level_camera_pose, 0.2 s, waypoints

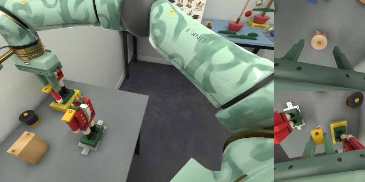R -276 301 306, 0 100 -2, -96 0 26, 21. L -345 411 -37, 1 100 0, -100 1 2, 76. Base. Camera 499, 0 72 69, 100 0 0
R431575326500600498404500526021 L414603241501600500400501502076 B500500500

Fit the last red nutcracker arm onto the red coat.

R443572327500600498404501526010
